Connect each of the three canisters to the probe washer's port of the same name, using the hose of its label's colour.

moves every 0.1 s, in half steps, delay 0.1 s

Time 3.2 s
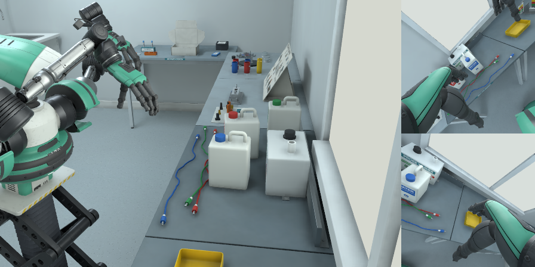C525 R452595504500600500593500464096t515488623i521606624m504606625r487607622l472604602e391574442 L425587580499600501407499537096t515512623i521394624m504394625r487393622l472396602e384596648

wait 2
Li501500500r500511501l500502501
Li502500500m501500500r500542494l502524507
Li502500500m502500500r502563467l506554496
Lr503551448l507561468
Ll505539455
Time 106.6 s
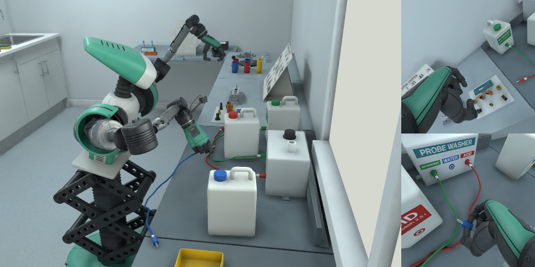C525 R508674580532588536536524410003t519534606i518558607m507545562r490543556l478542551e449622509 L513613713500600500401500517018t517476606i517430608m506456574r490460566l479461559e441629743

R571504424505536504500t501511493i502489494
R582504433506536502500
R590506442506536502500t502512493i498488493m500500501
R592508452507536501500t502514492i502486492m500499501
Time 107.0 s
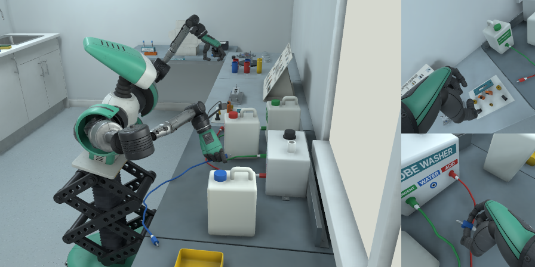C525 R525675566538587531511529405003t519534606i522559608m507546562r490544555l478543550e450625509 L513613713500600500401500517018t517476606i517430608m506457574r490460566l479461559e441629743

R585512464507536501500t502517490i502483490r500500501e537500533
R571514473506536499500t502519488i500481488l501499501
R554512485506530499500t503521486i505480487
R538512492504524498500t503523484i505478485
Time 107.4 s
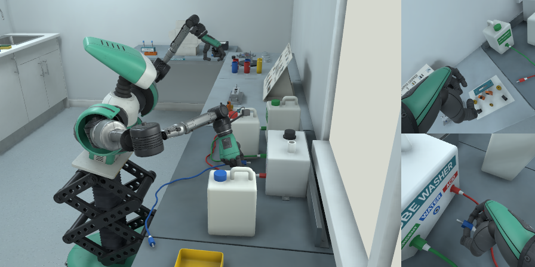C525 R538677561544586526491533406003t519534606i518558607m507545562r490544556l478542551e457626515 L513613713500600500401500517018t517476606i517430608m506456574r490460566l479461559e441629743

R521506497503514497500t502522486i504480487
Rt501518489i503483490m500501499r500500499l500501499
Rt501513492i503487493m500501498r500501498
R499498502t500510494i501490495r500500498
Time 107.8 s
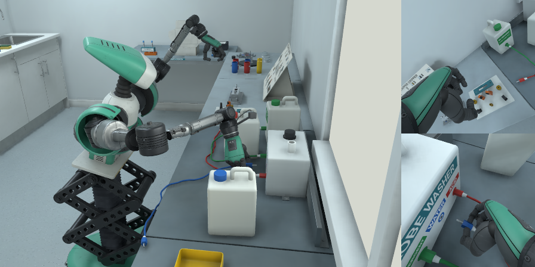C525 R541678560546585524485534407003t520534606i519559607m507546561r490544555l478542550e459626517 L513613713500600500401500517018t517476606i517430608m506456574r490460566l479461559e441629743

Rm500499500
Rm500499501r500499500
hold
R506498499502496504500
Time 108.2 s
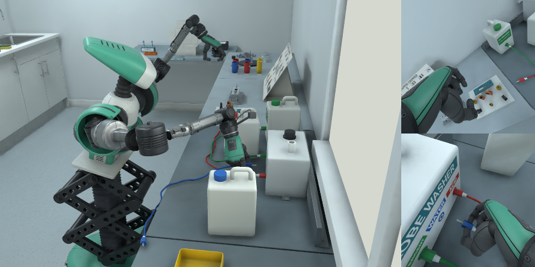C525 R541678561546585524485534407003t519534606i518559607m507545562r490543555l478543550e459626517 L513613713500600500401500517018t517476606i517430608m506456574r490460566l479461559e441629743

R523496498502488510500
R534494497503484515500
R538494498502482517500
R532494496503486513500
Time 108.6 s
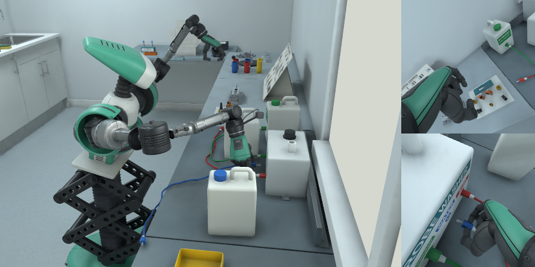C525 R548677560534589530492535407003t519534606i518559607m507545562r490543555l478543550e462626521 L513613713500600500401500517018t517476606i517430608m506456574r490460566l479461559e441629743

R524496496501492506500
R515498497
R511500499
R508500499
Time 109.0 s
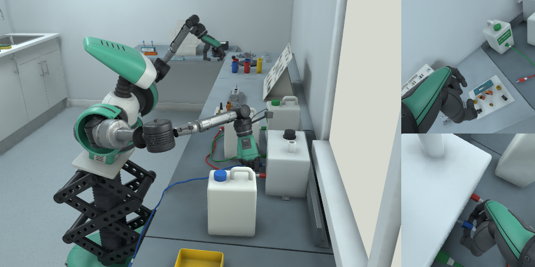C525 R550677560532589531494535406003t519534606i518559607m507545562r490543555l478543550e464627524 L513613713500600500401500517018t517476606i517430608m506457574r490460566l479461559e441629743

R508500499t501511493i502488494m500500501r500500501l501499501
R507500501t502514492i503486492
Rt502516490i504483490
R504498501t502519489i504481489
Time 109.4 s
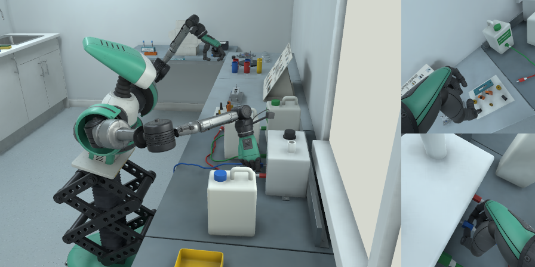C525 R551677560532589531494535406003t519534605i518559607m507545563r490543556l478542551e465627524 L513613713500600500401500517018t517476606i517430608m506456574r490460566l479461559e441629743

Rt503521487i505480487
Rt503523485i505478485
hold
R506498499
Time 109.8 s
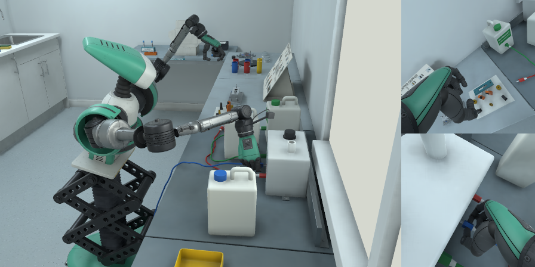C525 R551677560532589531494535406003t519534605i518559607m507545563r490543556l478542551e465627524 L513613713500600500401500517018t517476606i517430608m506456574r490460566l479461559e441629743

R511498499500502500500
R516498500502504501500
R518498500502512504500
R518498500501516506500
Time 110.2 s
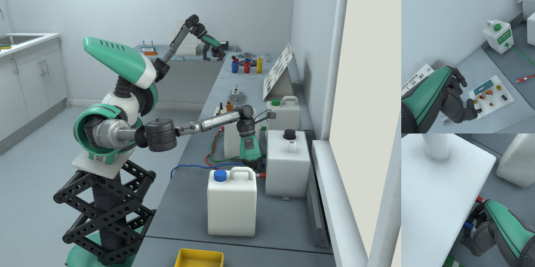C525 R553677560532590531489535407002t518535605i518559607m507545563r490543556l478542551e466627527 L513613713500600500401500517018t517476606i517430608m506456574r490460566l479461559e441629743

R521498499501518506500
R524498499501516506500t503522485i505477483
R527500499500514503500
R527500499500510503500
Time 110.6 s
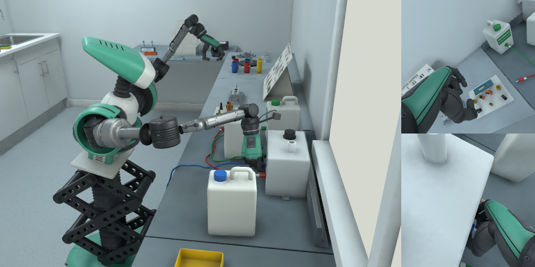C525 R554677560531591527477535409001t515536605i518560608m507545563r490543556l478542551e470627533 L512613713501600500401501517018t517476606i517430608m506457574r490460566l479461559e441629743

R524498499500508503500
R518496500502506501500
R518496500500504500500
hold
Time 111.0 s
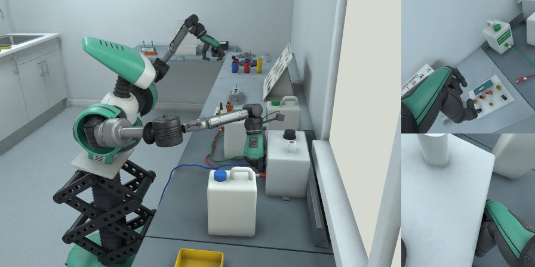C525 R556677559531591526472535411001t513537604i518560608m507545563r490543556l478542551e471628535 L512613713501600500401501517018t517476606i517430608m506457574r490460566l479461559e441629743

hold
hold
hold
R510496498499488494500
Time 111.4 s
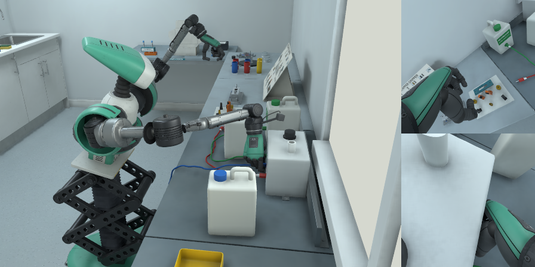C525 R556677560531591526472535411001t512537604i518560608m507545563r490543556l478542551e471628536 L512613713501600500401501517018t517476606i517430608m506457574r490460566l479461559e441629743

R501496498499476492500
R497496497498474490500
R494496498498476493500
R493494499499482494500
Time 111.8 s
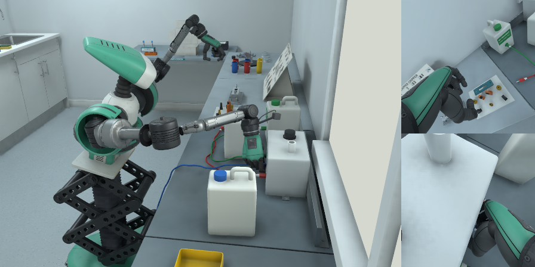C525 R555678560532590530488535407001t516536605i519560608m507545563r490543556l478542551e467627528 L513613713500600500401500517018t517476606i517430608m506457574r490460566l479461559e441629744

R494494501500488497500
R496496499500494497500
hold
hold
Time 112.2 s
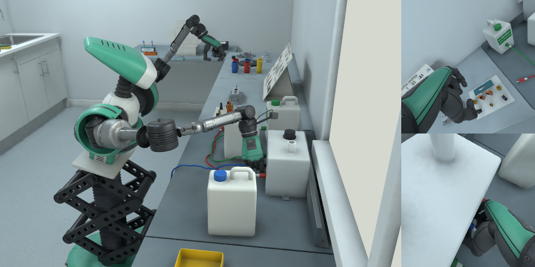C525 R554678559532589531494535407002t518536605i519560608m507545563r490543556l478542551e466627526 L513613713500600500401500517018t517476606i517430608m506456574r490460566l479461559e441629744

hold
hold
hold
hold
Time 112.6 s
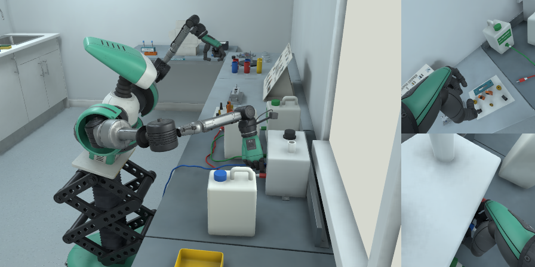C525 R554678559532589531494535407002t518536605i519560608m507545563r490543556l478542551e466627526 L513614713500600500401500517018t517476606i517430608m506456574r490460566l479461559e441629744

hold
Rt501521486
hold
hold
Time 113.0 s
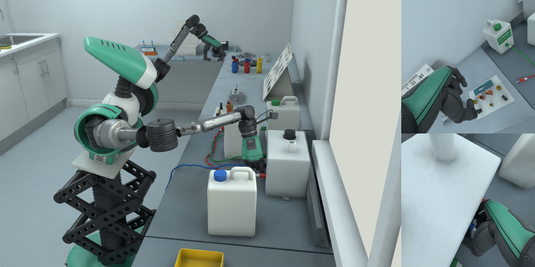C525 R554678559532589531494535407002t517536605i519560608m507545563r490543556l478542551e466627526 L513614713500600500401500517018t517476606i517430608m506457574r490460566l479461559e441629743

hold
hold
hold
hold
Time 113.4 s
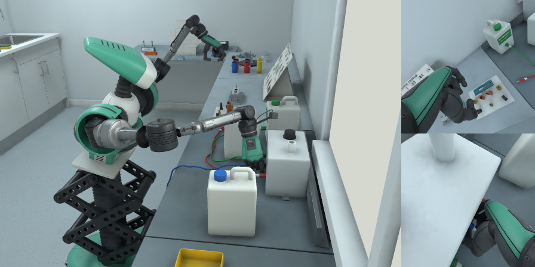C525 R554678559532589531494535407002t517536605i519560608m507545563r490543556l478542551e466627526 L513614713500600500401500517018t517476606i517430608m506457574r490460566l479461559e441629743

hold
hold
hold
hold
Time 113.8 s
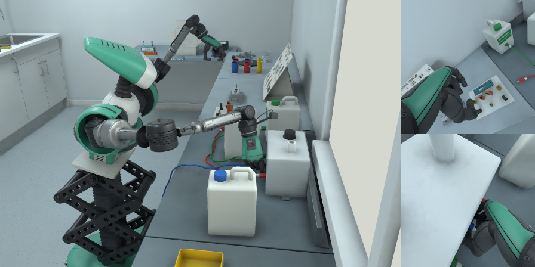C525 R554678559532589531494535407002t517536605i519560608m507545563r490543556l478542551e466627526 L513614713500600500401500517018t517476606i517430608m506457574r490460566l479461559e441629743

hold
hold
hold
hold
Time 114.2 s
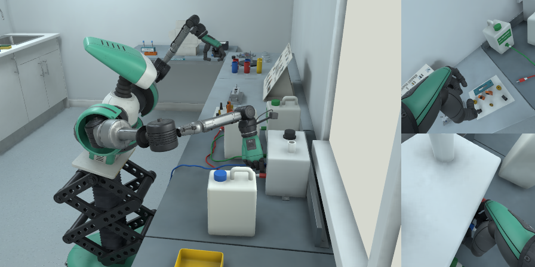C525 R554678559532589531494535407002t517536605i519560608m507545563r490543556l478542551e466627526 L513614713500600500401500517018t517476606i517430608m506456574r490460566l479461559e441629743

hold
hold
Rt500521485i505476482
hold
